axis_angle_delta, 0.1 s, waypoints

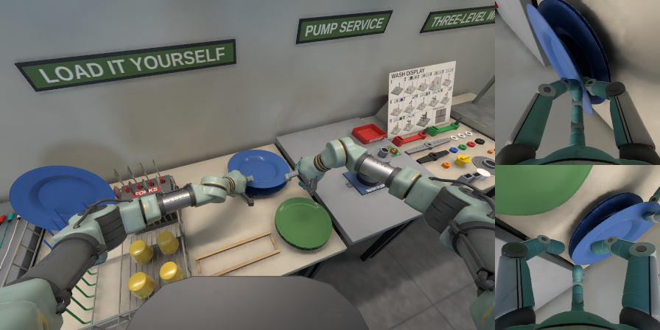R 630 -182 857, 32 38 -87, 56 66 50, 43, tips 0 -29 132, 25 15 132, -25 15 133. L 638 4 838, 68 -40 -62, -62 16 -77, 0, tips 0 12 146, 4 -2 144, -5 -3 145. Base. Head 0 46. Camera 107 -2 1473, 69 0 -72, 0 -100 0

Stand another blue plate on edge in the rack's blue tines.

right position: -0.1 -0.1 0.0; rotation: 0.40 0.08 0.91 1.0; gripper: 4.2; thumb: 0.0 0.0 0.0; index: 0.0 0.0 0.0; middle: 0.0 0.0 0.0
left position: 0.4 -0.2 4.4; rotation: 0.81 0.57 -0.08 6.2; gripper: 3.6; thumb: 0.0 -3.0 -2.1; index: -3.1 1.7 -3.2; middle: 3.1 1.9 -3.1
base: 0.0 0.0 0.0
head: 0.5 0.0
